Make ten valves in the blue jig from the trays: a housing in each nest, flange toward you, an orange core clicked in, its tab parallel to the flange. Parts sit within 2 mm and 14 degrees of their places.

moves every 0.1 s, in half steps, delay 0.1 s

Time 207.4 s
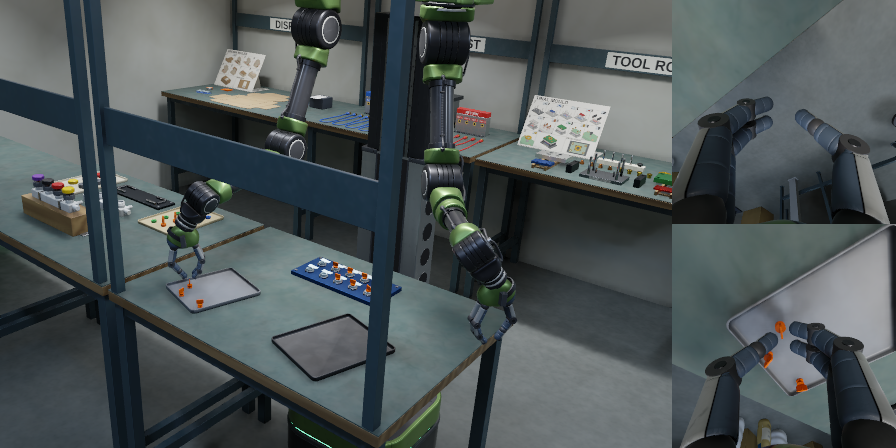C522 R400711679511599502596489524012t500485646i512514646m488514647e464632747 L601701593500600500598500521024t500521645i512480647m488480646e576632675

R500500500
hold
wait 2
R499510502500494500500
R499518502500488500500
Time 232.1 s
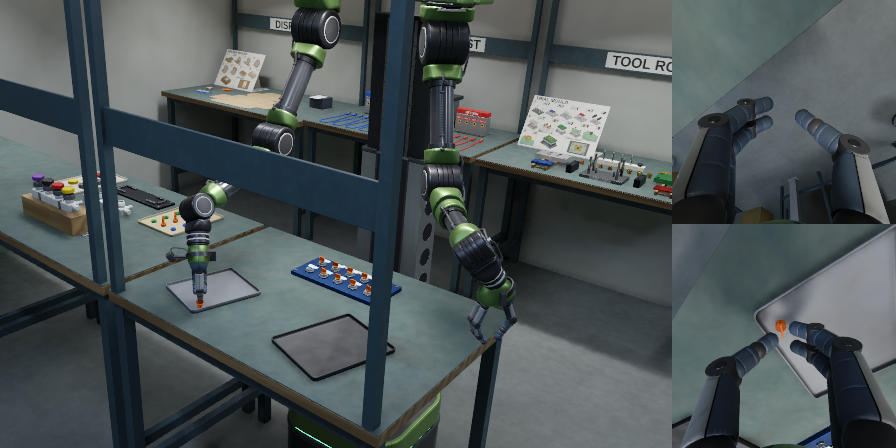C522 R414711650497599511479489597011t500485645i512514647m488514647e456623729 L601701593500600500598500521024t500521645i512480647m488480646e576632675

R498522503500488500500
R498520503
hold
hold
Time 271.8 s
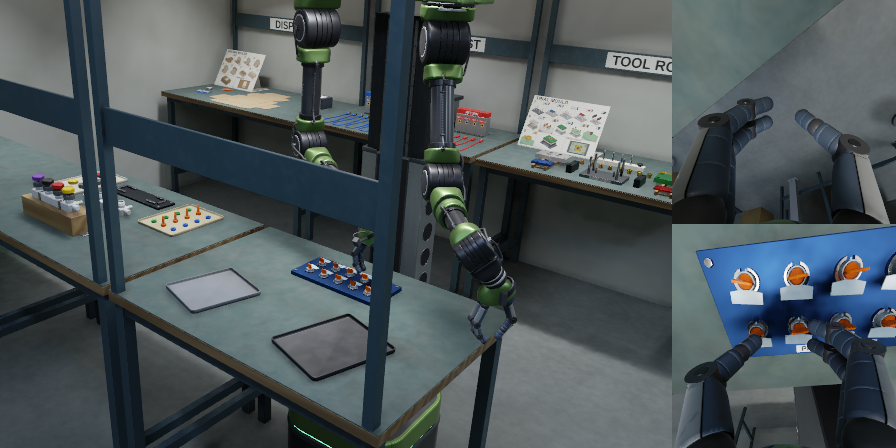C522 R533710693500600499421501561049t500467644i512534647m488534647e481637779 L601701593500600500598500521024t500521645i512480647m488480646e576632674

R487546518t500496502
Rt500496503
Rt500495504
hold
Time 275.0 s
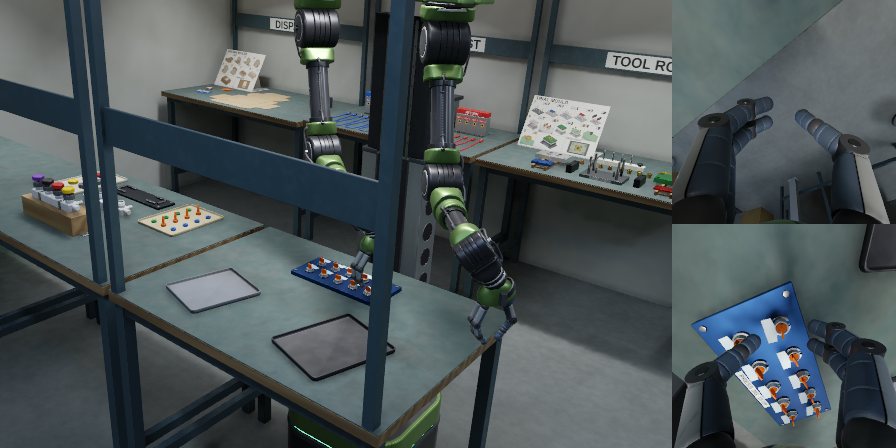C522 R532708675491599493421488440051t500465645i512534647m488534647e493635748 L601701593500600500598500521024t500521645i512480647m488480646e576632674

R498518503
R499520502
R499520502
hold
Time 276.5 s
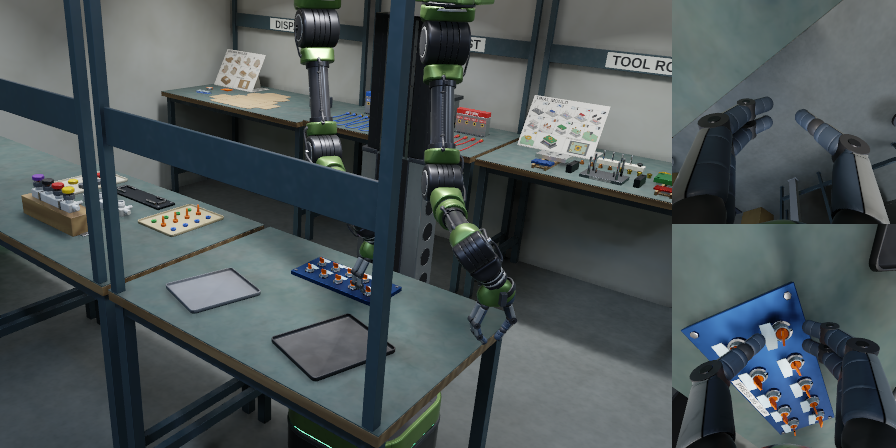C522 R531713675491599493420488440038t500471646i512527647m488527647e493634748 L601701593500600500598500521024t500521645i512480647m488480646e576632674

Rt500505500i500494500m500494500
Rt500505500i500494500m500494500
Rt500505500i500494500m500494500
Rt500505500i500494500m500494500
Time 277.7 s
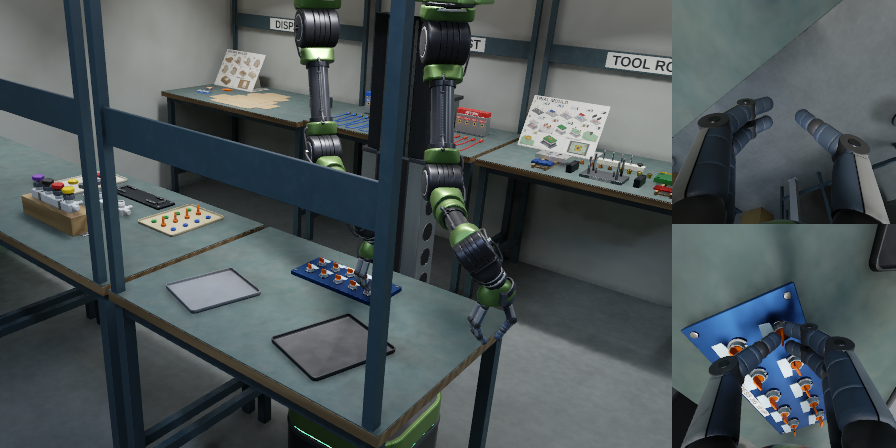C522 R531713675491599493420488440002t500488646i512508647m488507647e493634748 L601701593500600500598500521024t500521645i512480647m488480646e576632674

R499498502500494500500t500502499i500499499m500499499
R500500503500486500500t500505497i500497497m500496497
R500500503500478500500i500496497
R499500504500474500500t500506497i500495498m500495498
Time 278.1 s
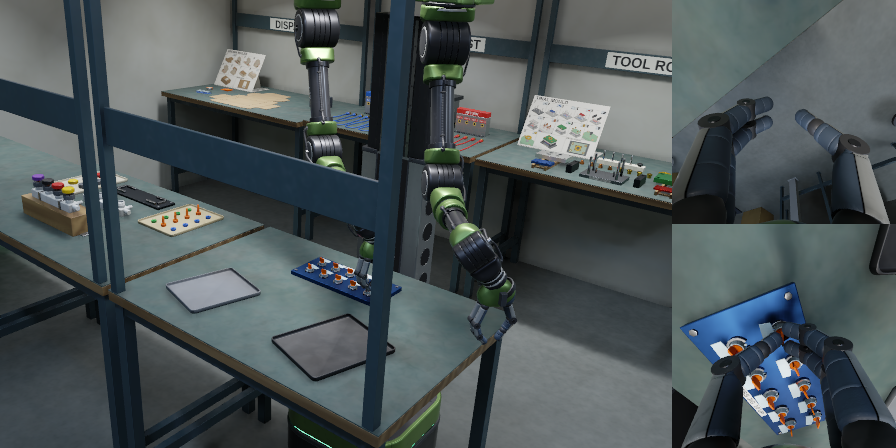C522 R531713675491599492423488437000t500490645i512507646m488506646e493634747 L601701593500600500598500521024t500521645i512480647m488480646e576632674

R498498503500472500500
R499498504500472500500
R500498503500478500500t500505499
R500500503500486500500
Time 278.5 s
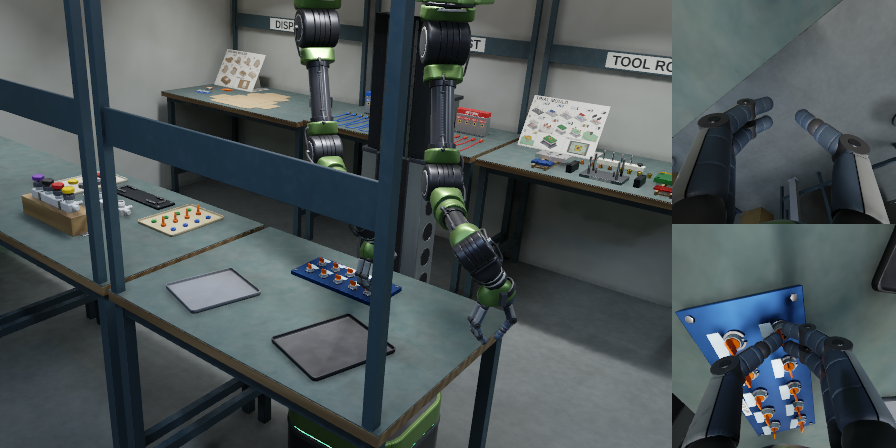C522 R531712675493599491434488426000t500490645i512506646m488506646e494634746 L601701593500600500598500521024t500521645i512480647m488480646e576632674

hold
hold
hold
Rt500504498i500496499m500496499
Rt500501500i500499500m500499500
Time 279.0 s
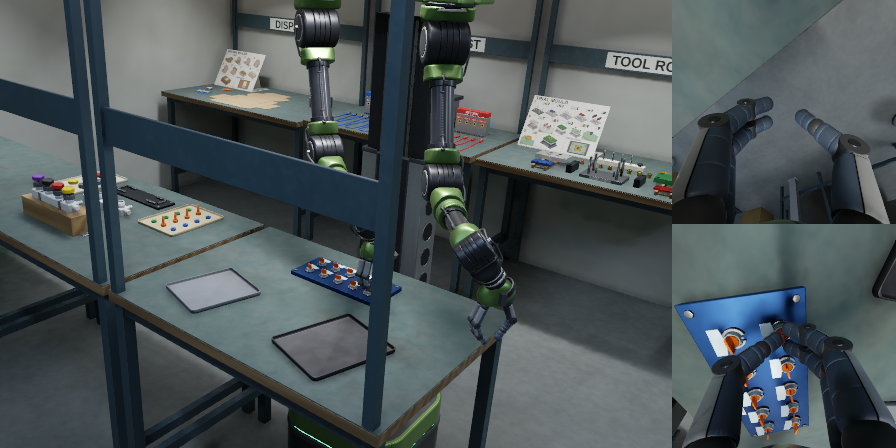C522 R531713675493599491437489423000t500490646i512506646m488506646e495633745 L601701593500600500598500521024t500521645i512480647m488480646e576632674

Rt500499500i500501500m500501500
Rt500498500i500502500m500502500
Rt500496500i500503500m500503500
Rt500495500i500504500m500505500
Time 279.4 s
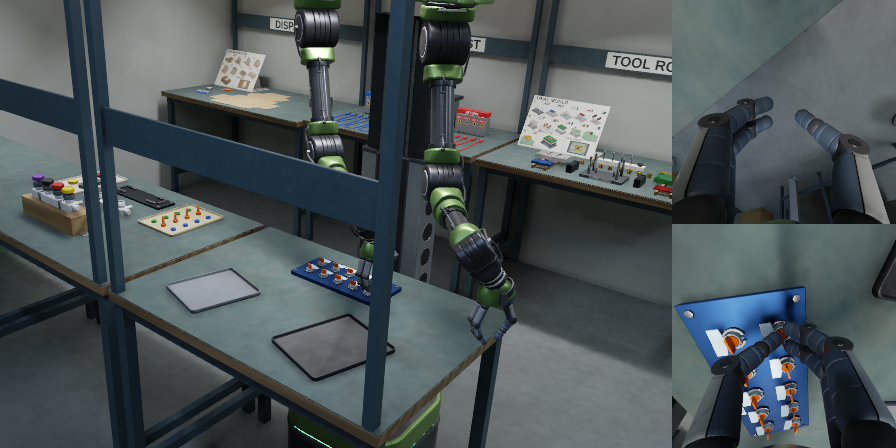C522 R531713675493599491437489423001t500489646i512507647m488507647e495633745 L601701593500600500598500521024t500521645i512480647m488480646e576632674

Rt500495500i500506500m500507500
Rt500497500
Ri500504500
hold
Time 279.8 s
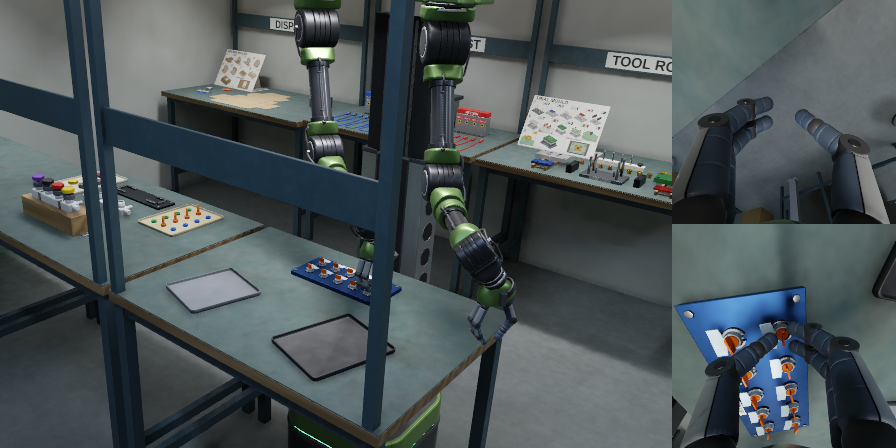C522 R532713675493599491437489423012t500484646i512513647m488513647e495633745 L601701593500600500598500521024t500521645i512480647m488480646e576632674

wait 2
R499496502
R499480502
R499462502
R500442503
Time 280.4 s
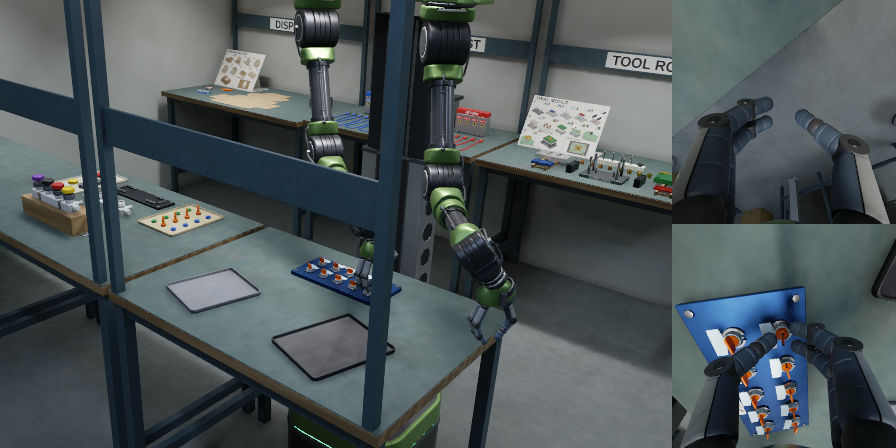C522 R531712675493599491437489423014t500484646i512515647m488515647e494633745 L601701593500600500598500521024t500521645i512480647m488480646e576632674

R499434504
R499448504
hold
hold
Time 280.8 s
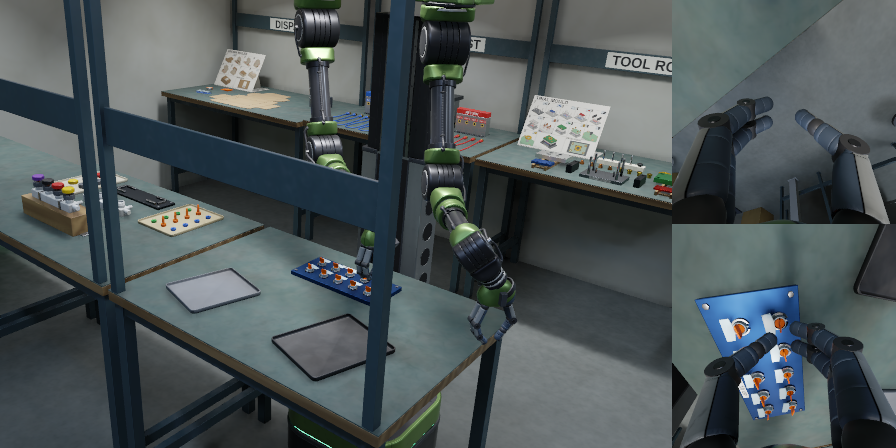C522 R531702675493599491437489423014t500484646i512515647m488515647e494634747 L601701593500600500598500521024t500521645i512480647m488480646e576632674

hold
hold
R481502516499504502500t500501500i500499500m500499500
R457504535499510502500
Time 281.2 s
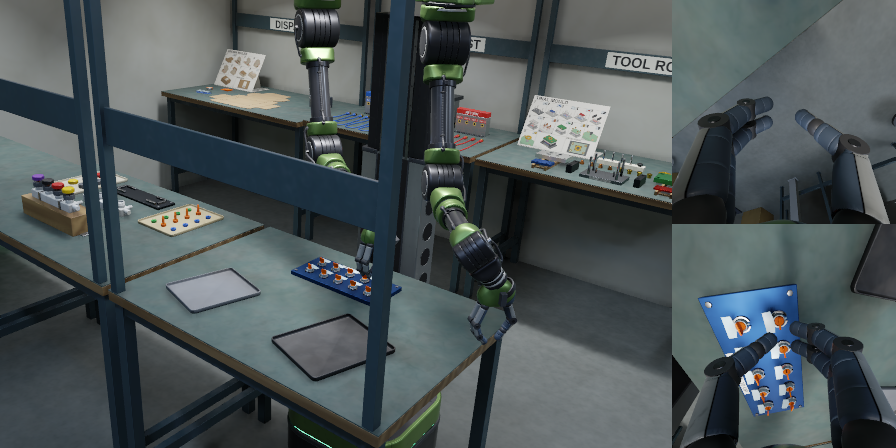C522 R531701675493599491437489423014t500484646i512515647m488515647e494634747 L601701593500600500598500521024t500521645i512480647m488480646e576632674

R420510563500518500500
R391512586500524500500
R372512602500528500500
R365506607500530500500
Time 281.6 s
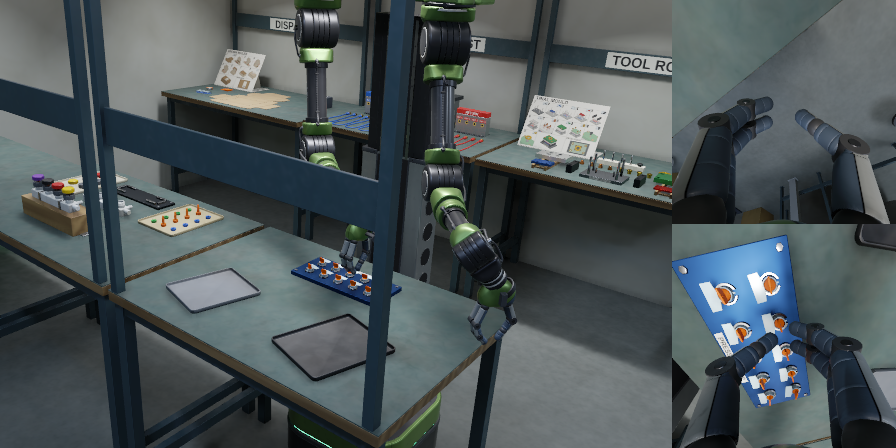C522 R521703683492599492431488428012t500485646i512514647m488514647e488637758 L601701593500600500598500521024t500521645i512480647m488480646e576632674

R364506609500530500500
R368510604499530502500
R389520588500526503500
R417528566500520503500
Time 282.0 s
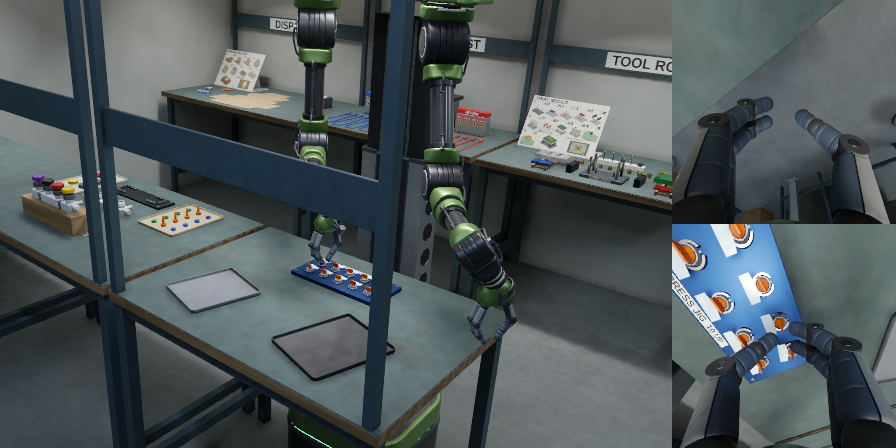C522 R498704701492599493420489441012t500485646i512514647m488514647e484637780 L601701593500600500598500521024t500521645i512480647m488480646e576632674

R452524539
R478514521
hold
hold
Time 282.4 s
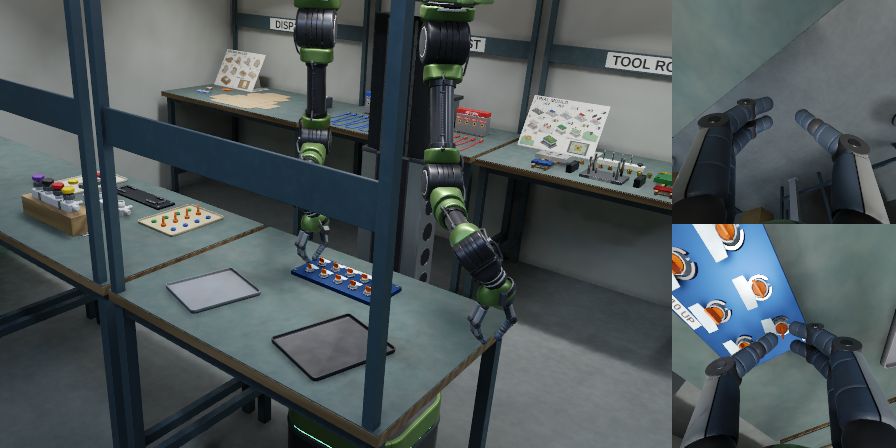C522 R487708709490599494415488449012t500485646i512514647m488514647e486636789 L601701593500600500598500521024t500521645i512480647m488480646e576632674

hold
R499512502
R499522502
R499526502
R499522502
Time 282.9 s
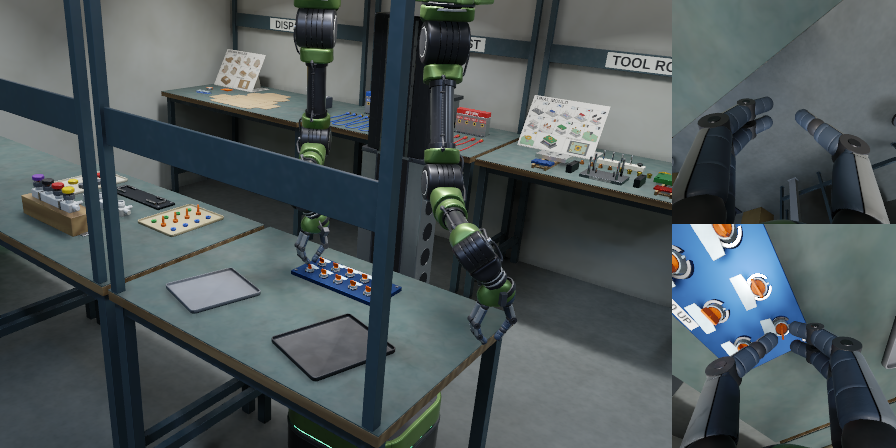C522 R487709709490599494415488449012t500485646i512514647m488514647e486636788 L601701593500600500598500521024t500521645i512480647m488480646e576632674

hold
hold
hold
R500500503
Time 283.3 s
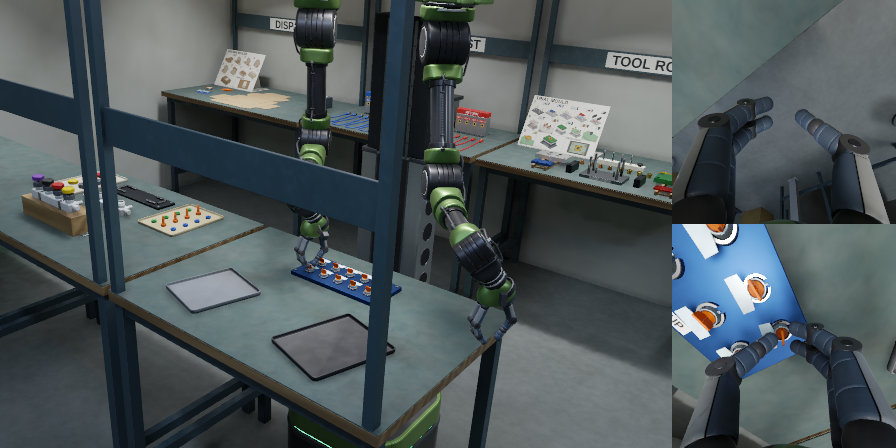C522 R487712709490599494415488449012t500485646i512514647m488514647e486636788 L601701593500600500598500521024t500521645i512480647m488480646e576632674

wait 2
Rt500506500i500495500m500494500
hold
Rt500506500i500494500
Rt500506500i500494500m500494500
R500500503500494500500t500503500i500497500m500498500
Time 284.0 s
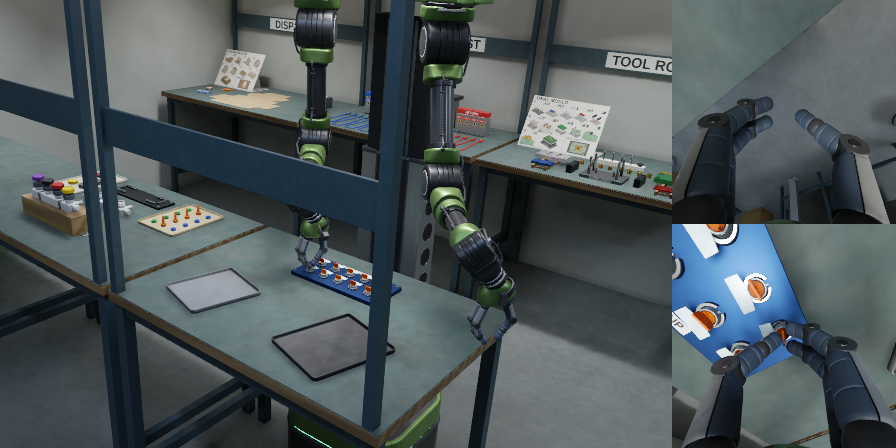C522 R487713709490599494415488449002t500490646i512510647m488509647e486636788 L601701593500600500598500521024t500521645i512480647m488480646e576632674

R500500503500482500500t500504498i500497498m500497498
R499500502500470500500t500506496i500496497m500496497
R499500502500464500500
R499498502500460500500t500507497i500495498m500494498
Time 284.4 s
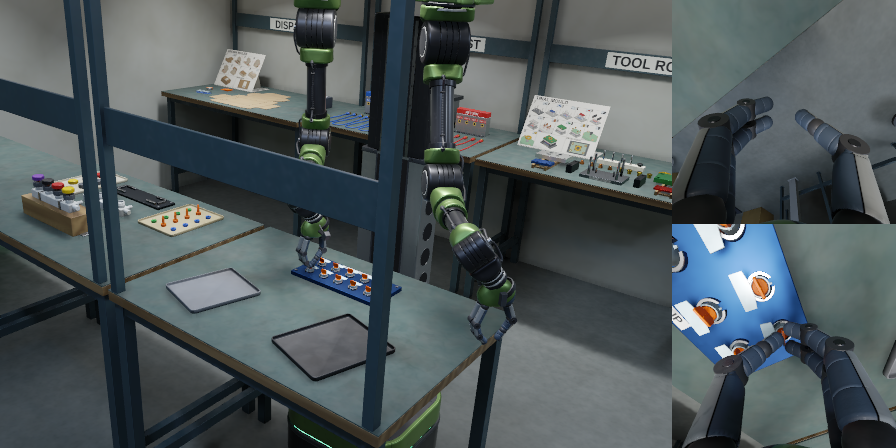C522 R487713709490599493420488442000t500492646i512508647m488508647e486636787 L601701593500600500598500521024t500521645i512480647m488480646e576632674

R499498502500460500500t500506498
R499500504500466500500
R499500504
hold
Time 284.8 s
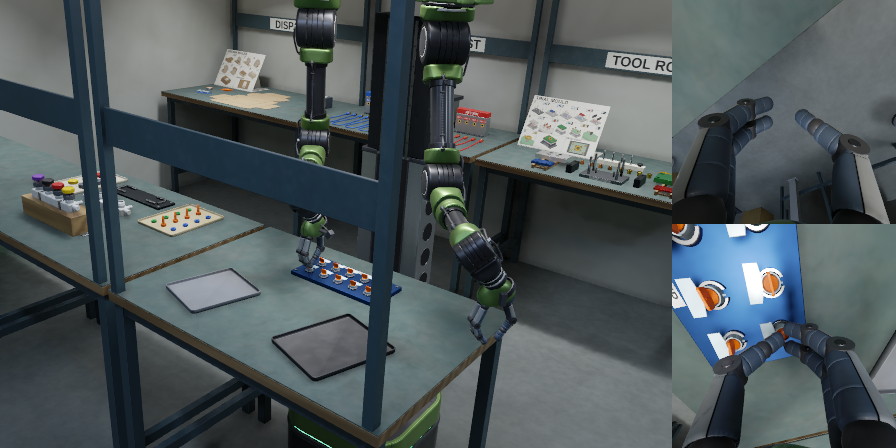C522 R487712709492599491434488425000t500492645i512508646m488507646e485637785 L601701593500600500598500521024t500521645i512480647m488480646e576632674

hold
hold
Rt500505499i500496499m500496499
Rt500502500i500499500m500499500
Rt500499500i500501500m500501500
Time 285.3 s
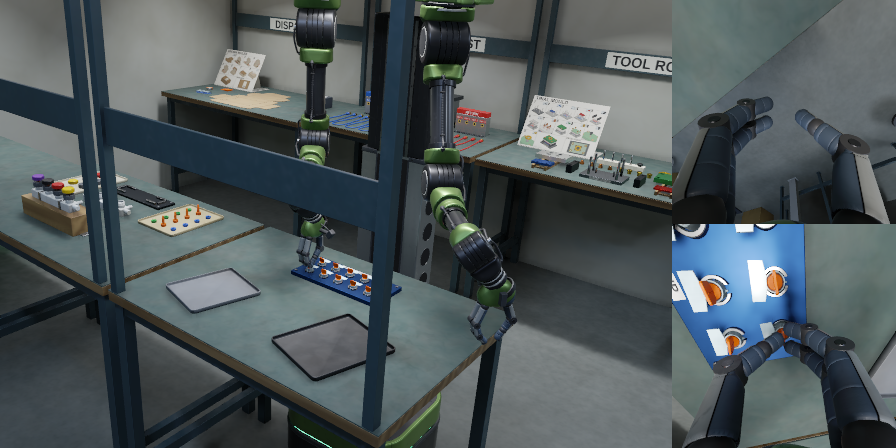C522 R487713709492599491437488423000t500492645i512508647m488507647e485637785 L601701593500600500598500521024t500521645i512480647m488480646e576632674

Rt500498499i500502499m500502499
Rt500496499i500503499m500503499
Rt500495500i500505500m500504500
Rt500494500i500505500m500506500
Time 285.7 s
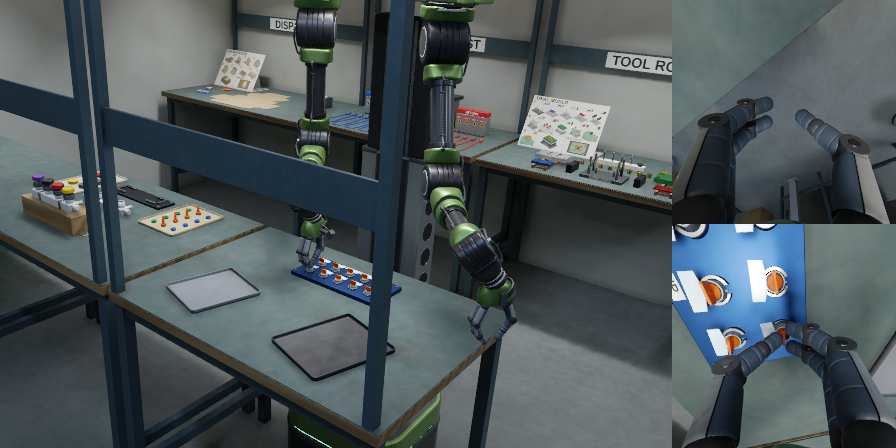C522 R487713709492599491437488423002t500490646i512509646m488509647e485637785 L601701593500600500598500521024t500521645i512480647m488480646e576632674

hold
Ri500502500
hold
hold
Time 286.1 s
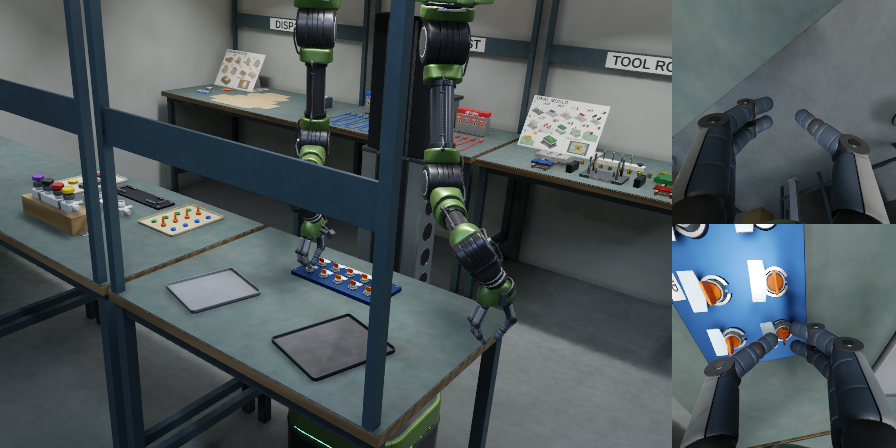C522 R487713709492599491437488423013t500484645i512514646m488515646e485637785 L601701593500600500598500521024t500521645i512480647m488480646e576632674

hold
R500496503
R500482503
R500464503
R500450503
R500460503
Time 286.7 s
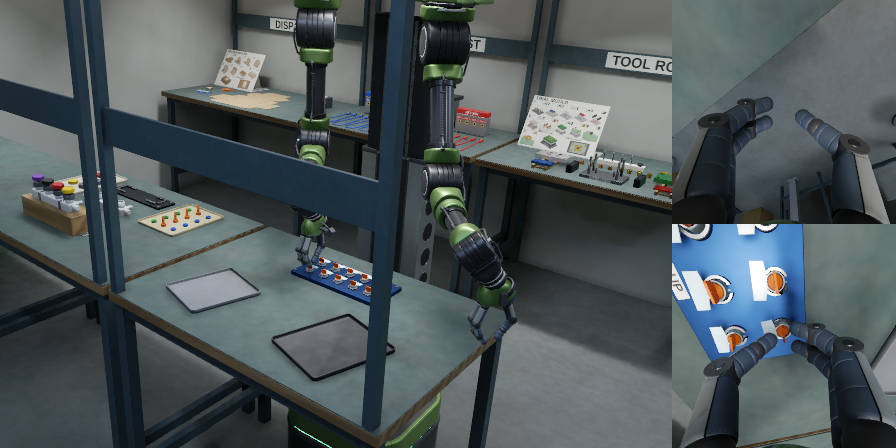C522 R487711709492599491437488423014t500484645i512515646m488515646e485637786 L601701593500600500598500521024t500521645i512480647m488480646e576632674

R500476503
hold
hold
hold
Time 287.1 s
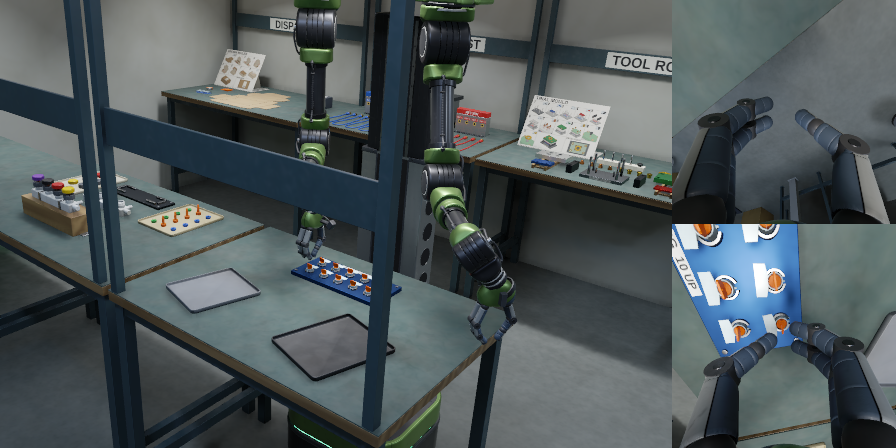C522 R487705710492599491437488423014t500484645i512515646m488515646e485637787 L601701593500600500598500521024t500521645i512480647m488480646e576632674

R534512545498522499500
R563522583498540499500t500504499i500498499m500498499
R561520586498538499500t500499500i500501500m500501500
R537510554t500503499i500498499m500498499
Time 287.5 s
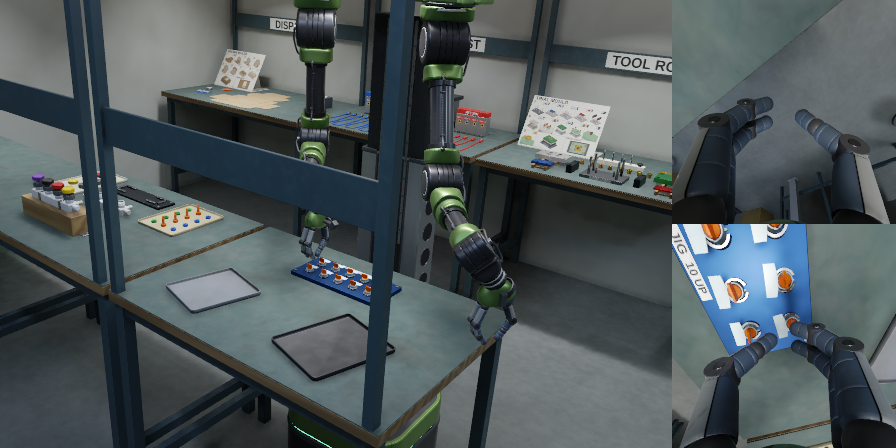C522 R492707714492599491430488429013t500484645i512514646m488515646e485635793 L601701592500600500598500521024t500521645i512480647m488480646e576632674

R512502521500510497500t500504498i500497499m500497499
hold
R500500500t500503499
R500500500500500500500i500499500
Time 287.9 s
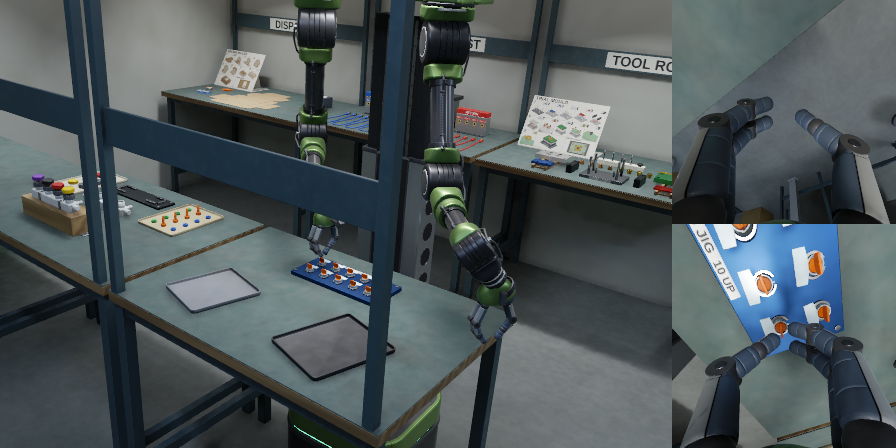C522 R496708721491599492423488437008t500487644i512513645m488513645e483634799 L601701593500600500598500521024t500521645i512480647m488480646e576632674

R500500503m500499500
R502506504t500496502i500503501m500503501
R502518504
R500524503
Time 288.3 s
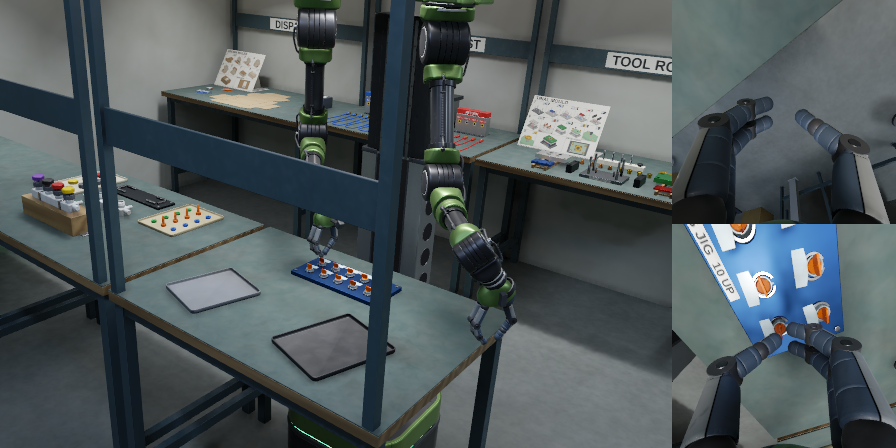C522 R496708721491599492423488437005t500489643i512511645m488511645e483634799 L601701593500600500598500521024t500521645i512480647m488480646e576632674

R499524502i500501501m500501501
R499518502
R500510503
hold
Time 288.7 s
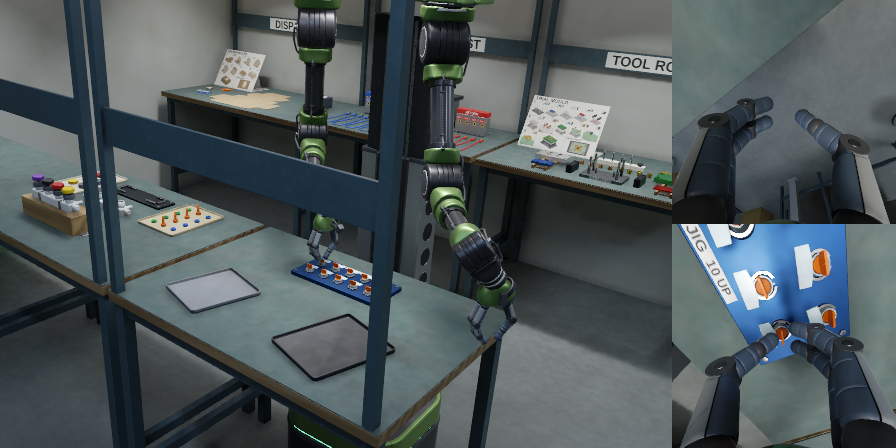C522 R496712721491599492423488437011t500485645i512514646m488514646e483634798 L601701593500600500598500521024t500521645i512480647m488480646e576632674

hold
hold
hold
Rt500504500i500496500m500496500
Ri500495500m500495500
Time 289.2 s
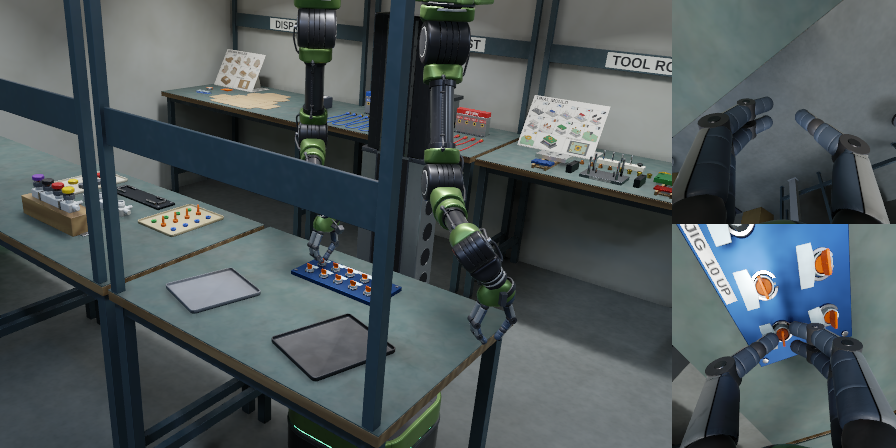C522 R496713721491599492423488437011t500485645i512514647m488514647e483634798 L601701593500600500598500521024t500521645i512480647m488480646e576632674

Rt500504500i500495500m500495500
Rt500504500i500495500m500495500
Rt500504500i500495500m500495500
Rt500504500i500495500m500495500
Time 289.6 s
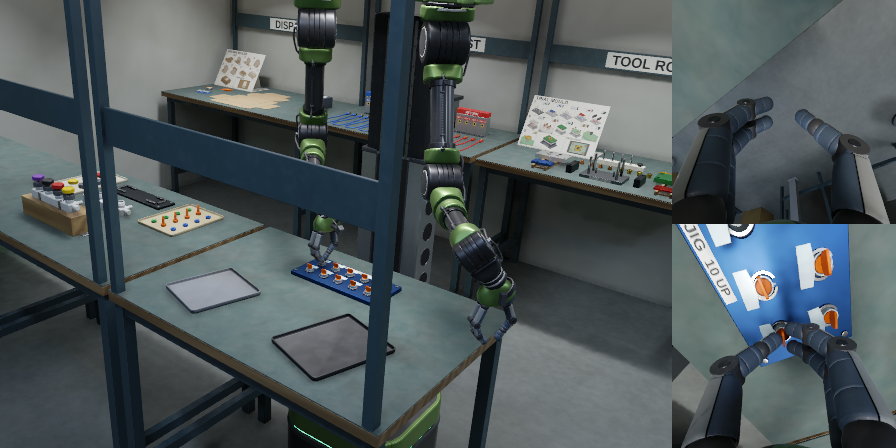C522 R496713721491599492423488437002t500490645i512509647m488509647e483634798 L601701593500600500598500521024t500521645i512480647m488480646e576632674

Rt500501499i500499499m500499499
Rt500504498i500497498m500497498
R500500503500498500500t500505497i500496497m500496497
R499500502500488500500t500506498m500496498
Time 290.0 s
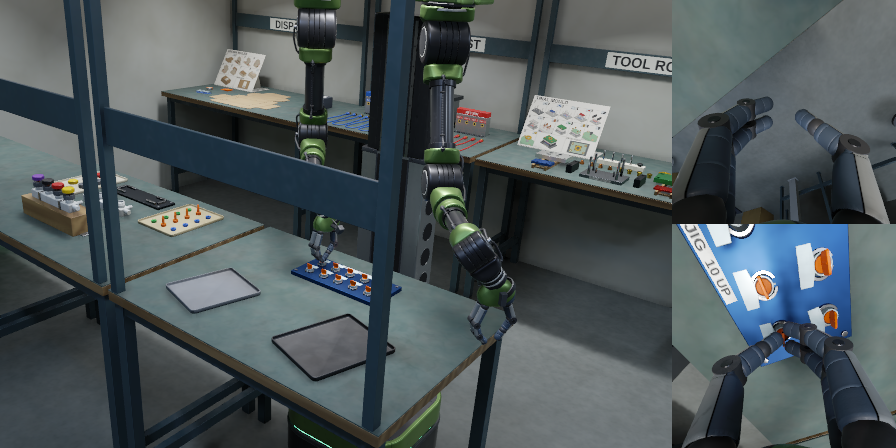C522 R496713721491599492423488437000t500491646i512507647m488507647e483634798 L601701593500600500598500521024t500521645i512480647m488480646e576632674

R499500502500478500500
R499500502500470500500i500496499
R500500503500468500500
R500498503500476500500
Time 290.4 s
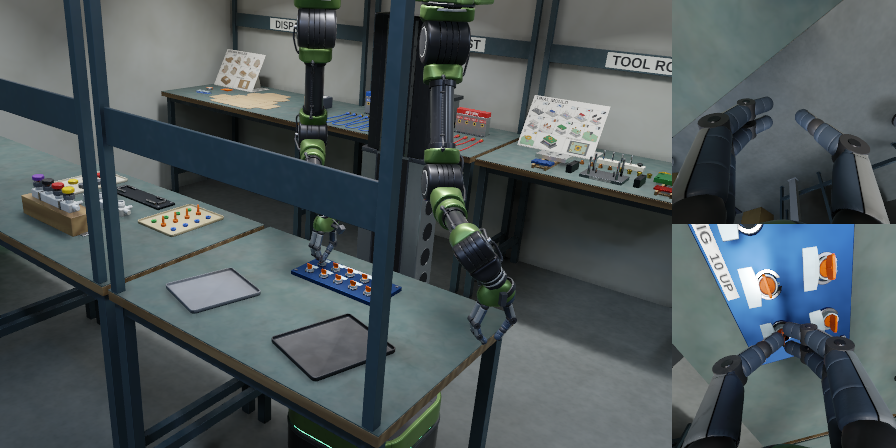C522 R496713721492599491430488430000t500492645i512507646m488507646e483634797 L601701593500600500598500521024t500521645i512480647m488480646e576632674

hold
hold
hold
hold
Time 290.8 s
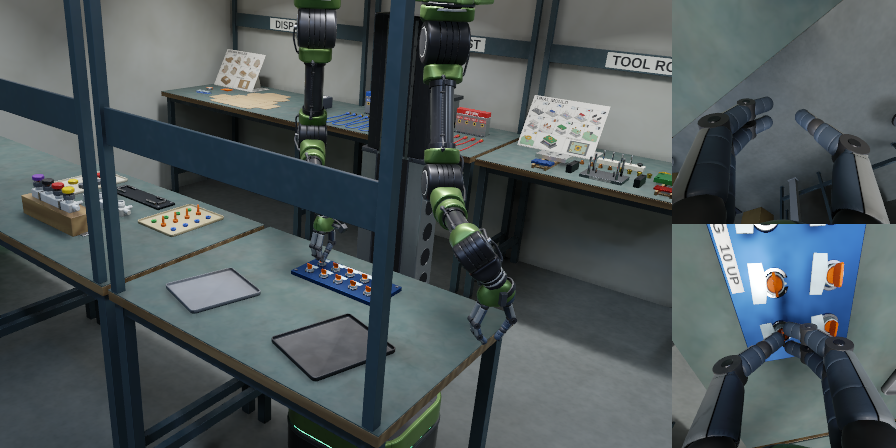C522 R496713721493599491437488423000t500492645i512508647m488507646e482634796 L601701593500600500598500521024t500521645i512480647m488480646e576632674

Rt500502499i500497499m500498499
Rt500499500i500499500m500499500
Rt500498500i500502500m500502500
Rt500497500i500503500m500503500
Rt500497500i500505500m500504500
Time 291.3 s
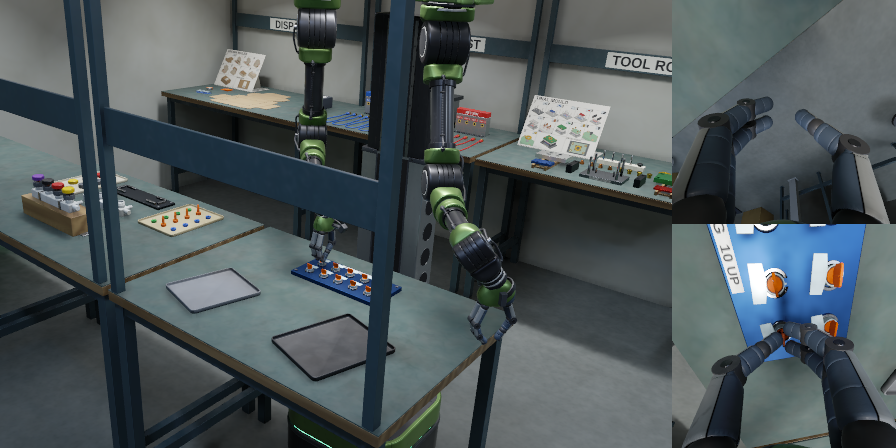C522 R496713721493599491437488423001t500490646i512508647m488508646e482634796 L601701593500600500598500521024t500521645i512480647m488480646e576632674

Rt500495500i500506500m500506500
hold
Rt500497500m500504500
Rt500498500
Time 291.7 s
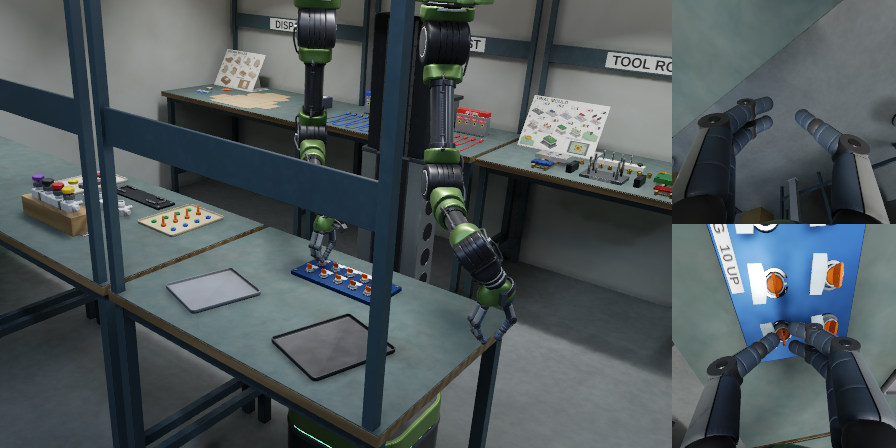C522 R496713721493599491437488423010t500486645i512514647m488513646e482634796 L601701593500600500598500521024t500521645i512480647m488480646e576632674

hold
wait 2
R500494503
R499484504
R499470504
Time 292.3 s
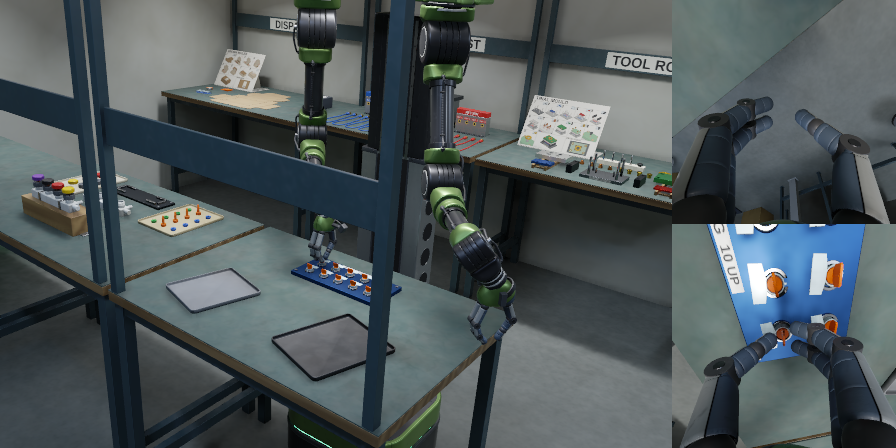C522 R496712721493599491437488423014t500484645i512515647m488515646e482634796 L601701593500600500598500521024t500521645i512480647m488480646e576632674

R499460502
R499450502496500499500
R499442504488500499500
R498434506482500497500
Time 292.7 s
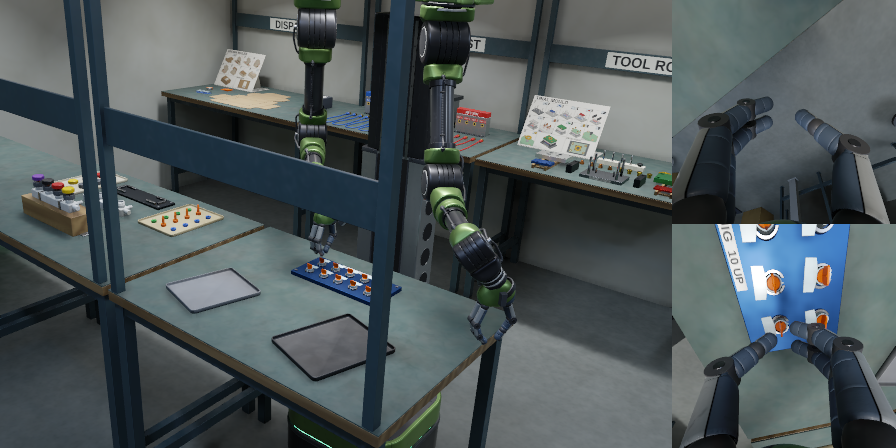C522 R496705721493599489437488423014t500484645i512515647m488515646e482634798 L601701593500600500598500521024t500521645i512480647m488480646e576632674

R499432504478500496500
R499442504481500496500
R499464504
R500484503494500498500
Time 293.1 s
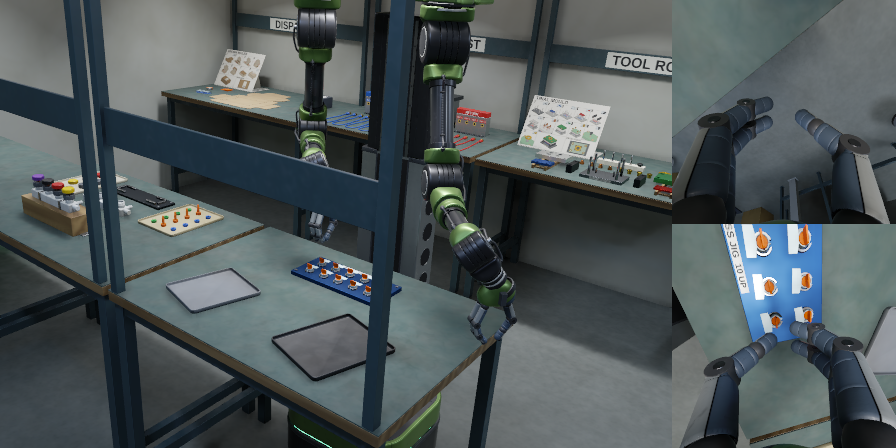C522 R496695721495598478437480425014t500484645i512515647m488515646e482631805 L601701593500600500598500521024t500521645i512480647m488480646e576632674

hold
hold
hold
hold
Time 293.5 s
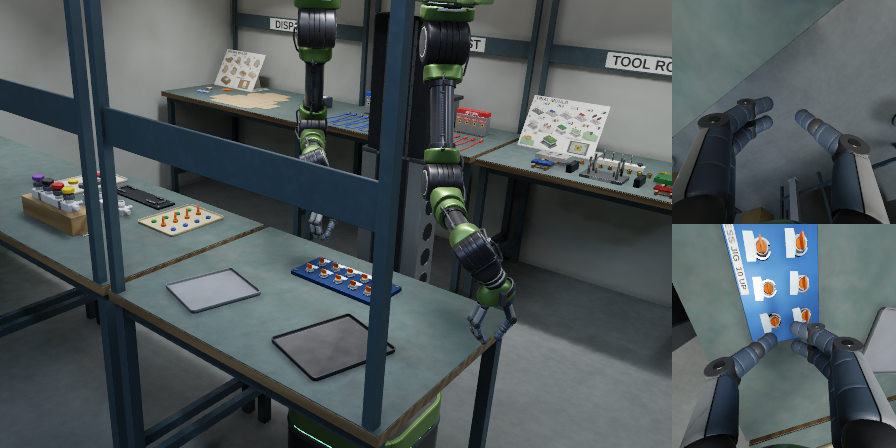C522 R496694721496597477437480425014t500484645i512515647m488515646e482631807 L601701593500600500598500521024t500521645i512480647m488480646e576632674

hold
hold
hold
hold
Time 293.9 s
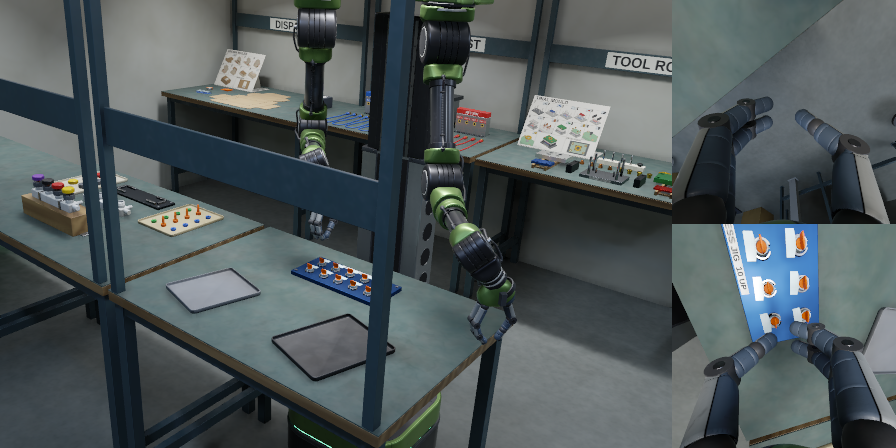C522 R496694721496597477437480425014t500484645i512515647m488515646e482631807 L601701593500600500598500521024t500521645i512480647m488480646e576632674

hold
hold
hold
hold
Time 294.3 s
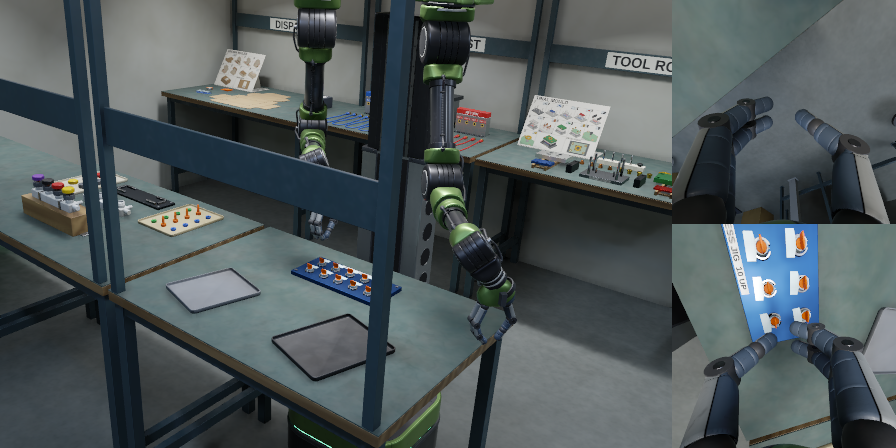C522 R496694721496597477437480425014t500484645i512515647m488515646e482631807 L601701593500600500598500521024t500521645i512480647m488480646e576632674

done
